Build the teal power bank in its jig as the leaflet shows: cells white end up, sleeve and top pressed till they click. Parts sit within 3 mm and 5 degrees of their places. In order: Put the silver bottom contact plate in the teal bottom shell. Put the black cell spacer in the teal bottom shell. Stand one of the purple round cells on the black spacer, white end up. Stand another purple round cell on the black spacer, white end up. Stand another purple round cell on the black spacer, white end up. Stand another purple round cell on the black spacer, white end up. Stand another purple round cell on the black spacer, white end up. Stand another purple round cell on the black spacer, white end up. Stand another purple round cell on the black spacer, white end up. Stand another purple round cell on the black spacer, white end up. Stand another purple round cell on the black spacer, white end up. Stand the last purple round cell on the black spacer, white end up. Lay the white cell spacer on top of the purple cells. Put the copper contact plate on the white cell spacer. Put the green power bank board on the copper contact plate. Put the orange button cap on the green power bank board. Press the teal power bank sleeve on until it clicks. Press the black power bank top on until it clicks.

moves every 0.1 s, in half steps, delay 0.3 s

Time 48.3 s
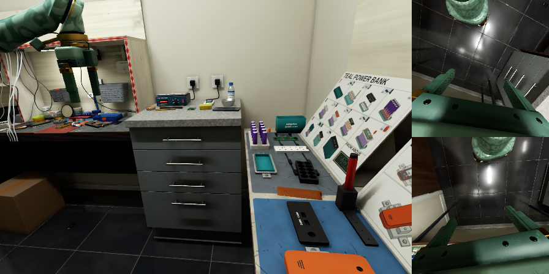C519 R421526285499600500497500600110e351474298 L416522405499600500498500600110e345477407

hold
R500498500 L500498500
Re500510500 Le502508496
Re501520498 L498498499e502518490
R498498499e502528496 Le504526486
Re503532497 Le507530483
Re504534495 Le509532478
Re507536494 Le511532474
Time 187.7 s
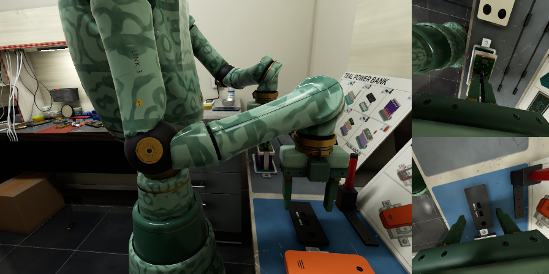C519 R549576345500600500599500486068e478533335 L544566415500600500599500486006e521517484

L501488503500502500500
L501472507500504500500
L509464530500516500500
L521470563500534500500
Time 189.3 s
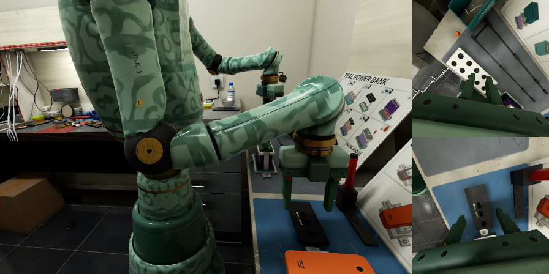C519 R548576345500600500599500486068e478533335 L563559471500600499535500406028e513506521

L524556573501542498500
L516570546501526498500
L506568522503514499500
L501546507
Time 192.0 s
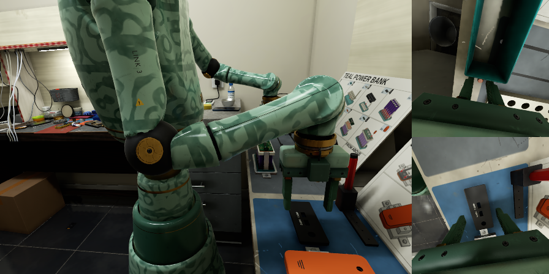C519 R549576345500600500599500486068e478533335 L571584497500600500486500401013e507510523

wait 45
L498496499
L498476499
L498454499
L497428492
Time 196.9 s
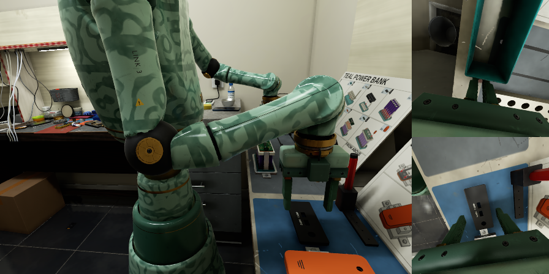C519 R549576345500600500599500486068e478533335 L571584497500600500486500401011e507510523

L493410480501500503500
L487416453500500504500
L477434425500500506500
L470464407501500509500
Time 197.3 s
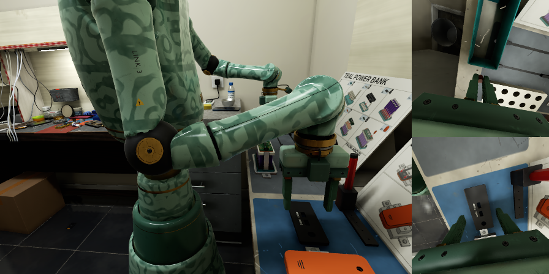C519 R549576346500600500599500486068e478533335 L571572495500600500486500401011e506506526

L468486395502500512500
L469496394501500509500e535520448
L469498394501500509500e533522442
L467500393501500509500
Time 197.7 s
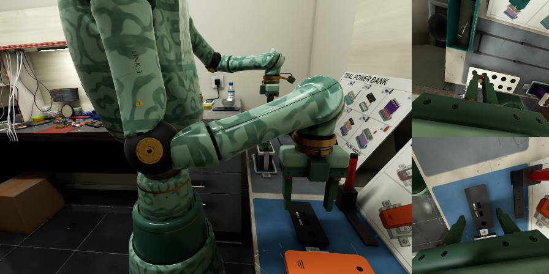C519 R549576345500600500599500486068e478533335 L566560479496600501486500401011e511503526

L467500393501500509500
L466500395501500509500
L467498393501500509500
L468498395499500508500
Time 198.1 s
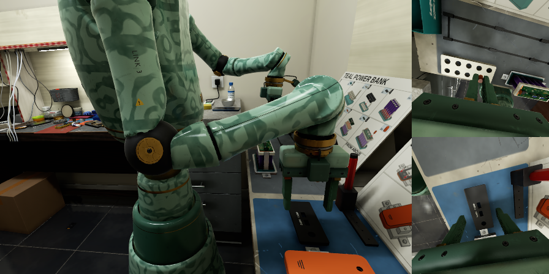C519 R549576345500600500599500486068e478533335 L559560455489599501486500401011e519507513

L466498395499500508500e520510417
L466498395501500509500
L466500395501500509500
L472504406500500506500
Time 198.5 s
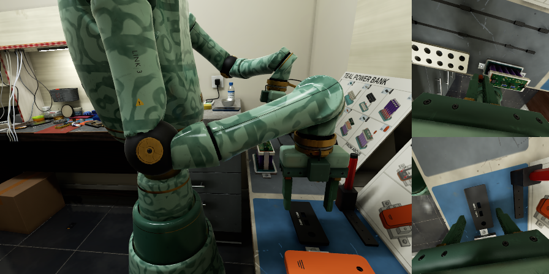C519 R549576345500600500599500486068e478533335 L551560432483598502486499401011e527509497

L477506421498500504500
L483510447498500504500
L489512474
L496510490
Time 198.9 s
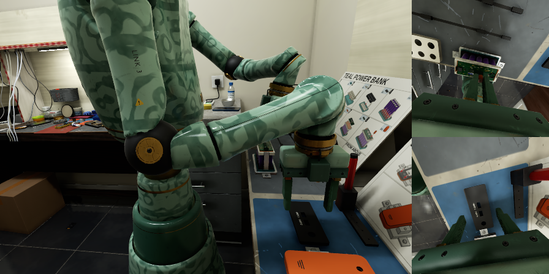C519 R549576345500600500599500486068e478533335 L545561410477597503486500401011e530509477

L499508497
hold
hold
hold
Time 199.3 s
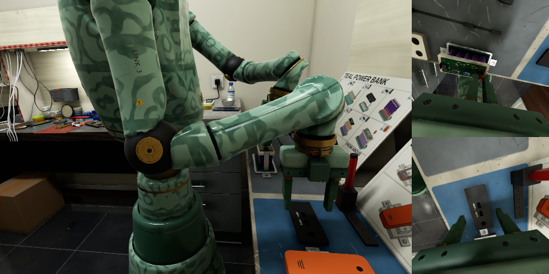C519 R549576345500600500599500486068e478533335 L543563404475597503486499401011e529510470

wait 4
L497500501
L499504502503500499500
L499506502
L500506500
hold
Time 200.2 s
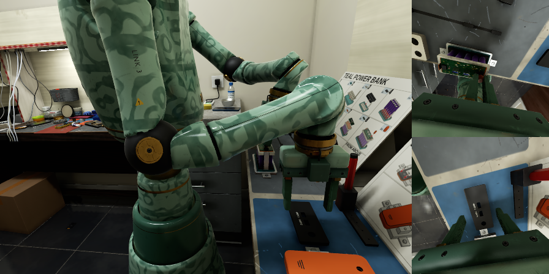C519 R549576345500600500599500486068e478533335 L543563404475597502486499401011e529510470

L504502500
L504502500499500491500
L500502500499500478500e487516514
L497502501495500470500
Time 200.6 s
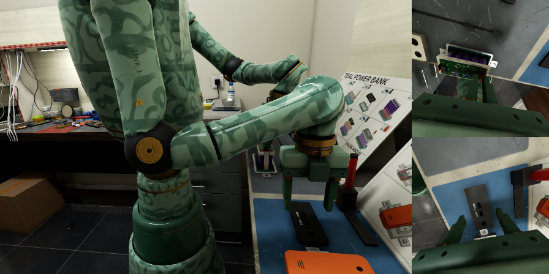C519 R549576345500600500599500486068e478533335 L543565404476597504486500401011e528511470

L496504500495500470500
L496504500497500477500
L498502499498500488500
hold
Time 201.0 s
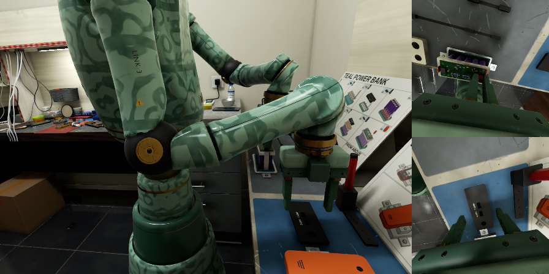C519 R549576345500600500599500486068e478533335 L543565404490599502486500401011e526513472

hold
L500498500500500500511
hold
hold
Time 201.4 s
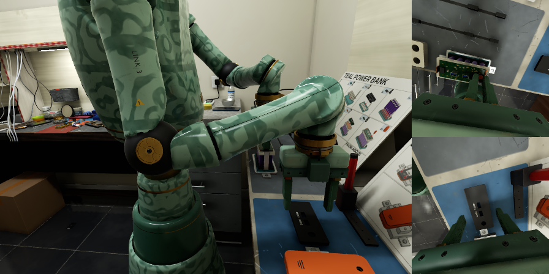C519 R549576345500600500599500486068e478533335 L543566404500600500486500401011e524515474

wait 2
L499484502
L499464502
L510464522
L526476546500500500503
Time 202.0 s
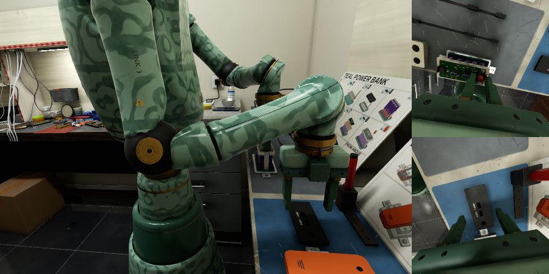C519 R549576345500600500599500486068e478533335 L543566404500600500486500401022e525515474

L540490569
L549500586500500500509e494496567
L552504593e489496567
L554506594500500500508e489492567
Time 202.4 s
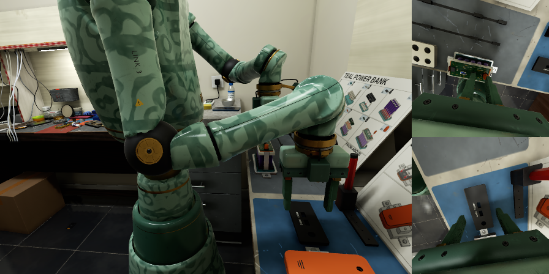C519 R549576345500600500599500486068e478533335 L546559409501600500486500401023e528512479

L556506595e489490563
L554506594502500501508e487488555
L553506596
L554504594500500500507
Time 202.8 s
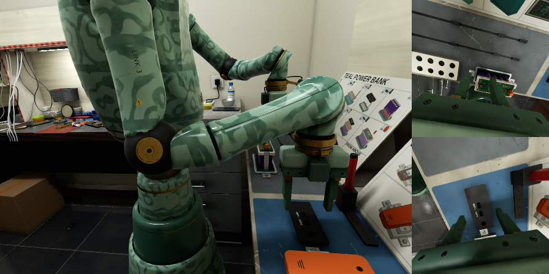C519 R549576345500600500599500486068e478533335 L557560429501600500486500401040e526510495

L554504594
L556504595500500500508
L554506594
L553504592501500498505
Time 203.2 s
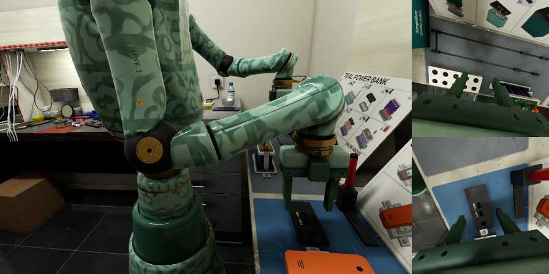C519 R549576345500600500599500486068e478533335 L569561450500600500486500401055e523507506

L554504594
L553504592
L549504586
L540504571
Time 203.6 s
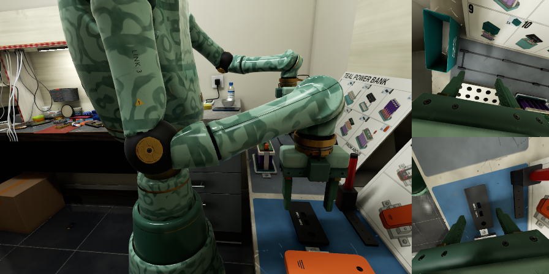C519 R549576345500600500599500486068e478533335 L582563471499600500486500401068e523504513

L527504548
L516506529
L508508512
L503506503
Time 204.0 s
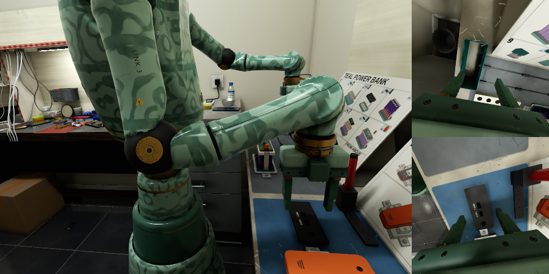C519 R549576346500600500599500486068e478533335 L592564490499600500486500401068e525500514

L500504500
hold
hold
hold
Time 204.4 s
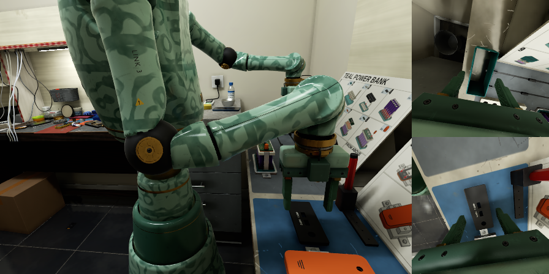C519 R549576345500600500599500486068e478533335 L595566494500600500486500401068e526500513

hold
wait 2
L500516500
L501534498499500502500
L499534497
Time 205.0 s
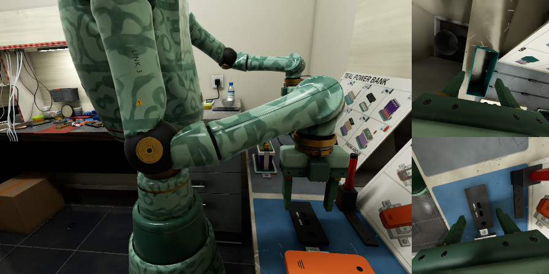C519 R549576345500600500599500486068e478533335 L594566494500600500486500401068e526500513

L498526499
L498516499
L498508499500500500474
L500502500
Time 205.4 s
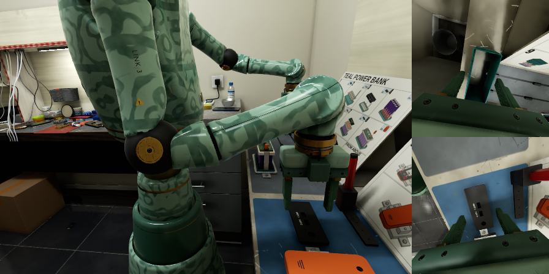C519 R549576345500600500599500486068e478533335 L595572494499600500486500401068e526501510

hold
hold
L499496502
L499480502
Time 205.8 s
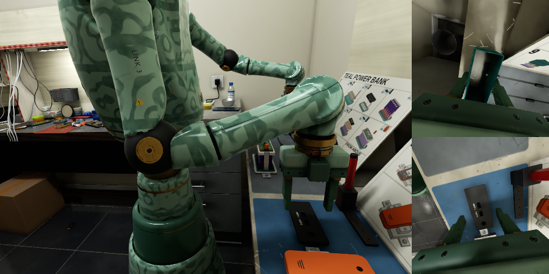C519 R549576345500600500599500486068e478533335 L594574493499600500485500401051e526502509

L496462500
L475464503
L452474506
L433484500499496502500
L423490487499488502500
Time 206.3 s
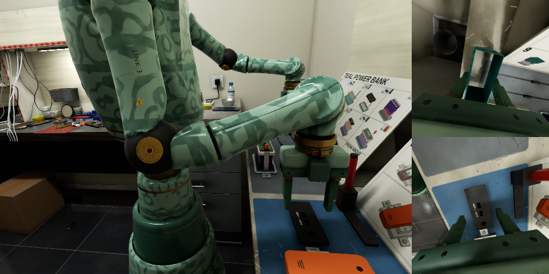C519 R549576345500600500599500486068e478533335 L594569494499600500485500401051e526501511

L431488458499474502500
L448482428499460502500
L457476410499450502500
L460474405499448502500
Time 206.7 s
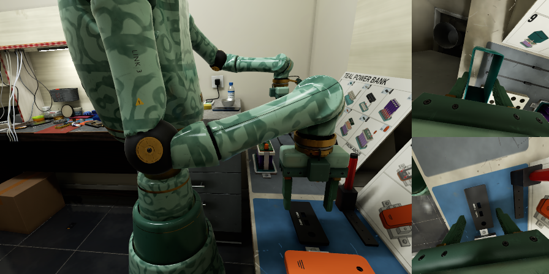C519 R549576346500600500599500486068e478533335 L579565492500600500492500400051e516501523

L458474404499448502500e516512472
L457474402500446500500
L459474402500446500500
L459472402499448502500
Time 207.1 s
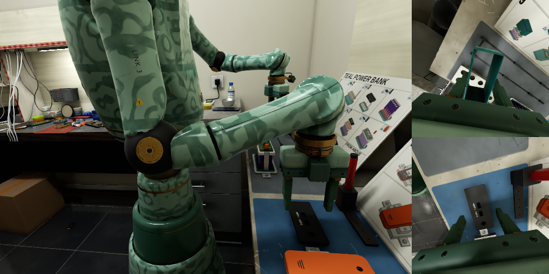C519 R549576345500600500599500486068e478533335 L570560473500600500529500404051e515503522

L458474404499448502500
L458474404500446500500
L458472404500448500500
L458472404499448502500e538494436
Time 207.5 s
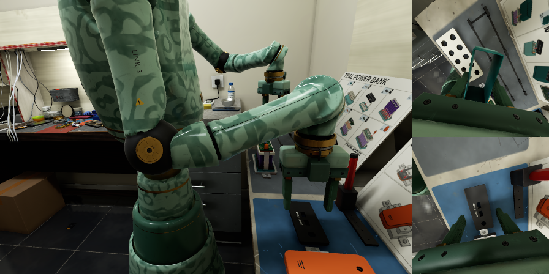C519 R549576345500600500599500486068e478533335 L562555454500600500560500420051e521504514

L460476405499446502500e536494430
L460482409500448500500e532490429
L464498420500454500500e521498435
L473512436498464499500
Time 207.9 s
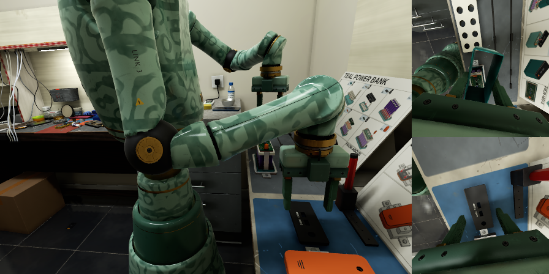C519 R549576345500600500599500486068e478533335 L551549431499600500589501455051e530503501

L484520465498480499500
L494522489
L498518499
L499508502
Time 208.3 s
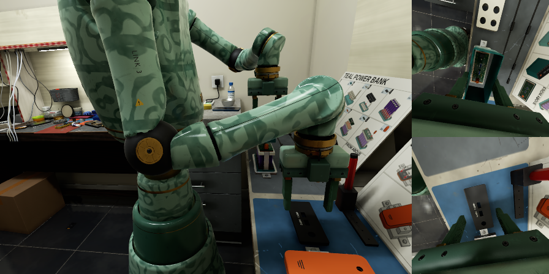C519 R549576345500600500599500486068e478533335 L544549415500600500599500484051e534503487

hold
L500500500
hold
hold
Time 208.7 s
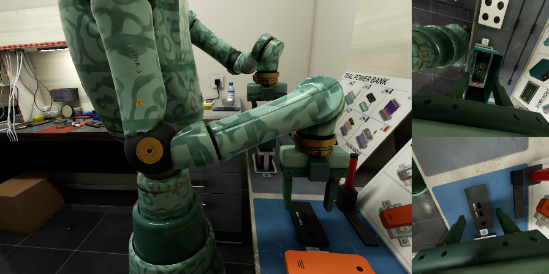C519 R549576345500600500599500486068e478533335 L544552414500600500599500485051e533505486

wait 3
L500500500501500503500
L501502498502498505500
L503504497504498506500
L504506495504498506500
L504506495504498506500
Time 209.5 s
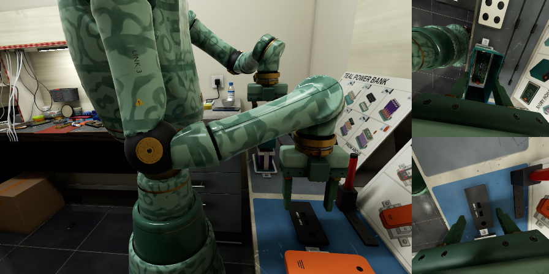C519 R549576345500600500599500486068e478533335 L544553414498600501599502485051e533505485

L503506497504500506500
L503506499502500505500
L501508498
L497508501
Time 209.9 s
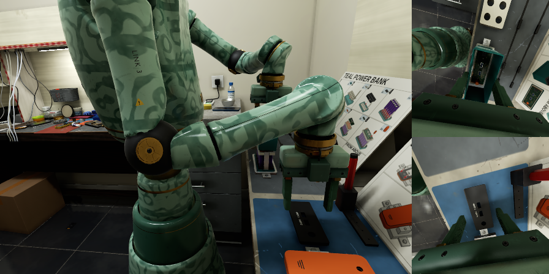C519 R549576345500600500599500486068e478533335 L545554413493600504599507487051e534504483

L496504505
L495502507499500497500
L496504505498500495500
L495506502495500491500
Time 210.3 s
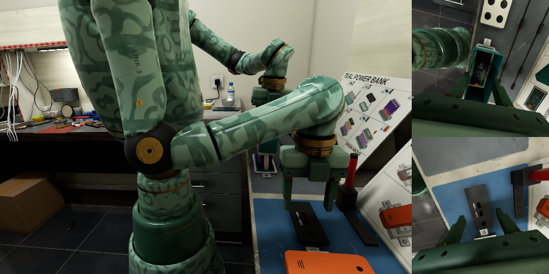C519 R549576345500600500599500486068e478533335 L545556413492600504599509487051e534505481

L495508502493500491500
L497508503495500491500
L497510501
L498510499498500499500
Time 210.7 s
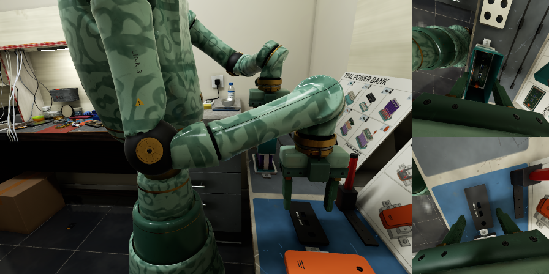C519 R549576345500600500599500486068e478533335 L544557414497600502599503487051e532506484

L501510498
L501510498
L500510500
L500510500
